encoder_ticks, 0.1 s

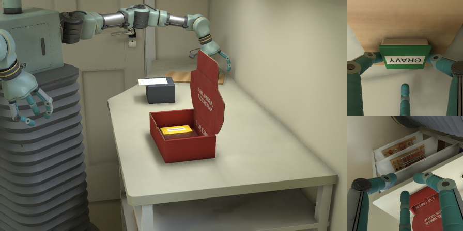R joints 85 59 -68 114 -103 105 112, 428 -215 169, -1 42 -91, -3 90 42, 35, tips 0 -26 146, 22 13 146, -22 12 146. L joints 69 91 -83 49 -93 68 85, 324 840 39, 34 19 -92, -83 52 -20, 79, tips 0 47 147, 41 -24 147, -41 -24 146. Torso joints 339. Base. Camera 1481 -909 641, -59 72 -37, 78 63 0
3020,2722,1276,3343,873,3244,3320,35,0,-26,146,22,13,146,-22,12,146,2838,3087,1108,2601,988,2822,3019,79,0,47,147,41,-24,147,-41,-24,146,339,0,0,2048

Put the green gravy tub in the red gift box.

3020,2722,1276,3343,873,3244,3320,35,0,-26,146,22,12,147,-22,12,146,2836,3090,1106,2607,990,2818,3023,75,0,46,147,37,-22,146,-37,-21,146,339,0,0,2048
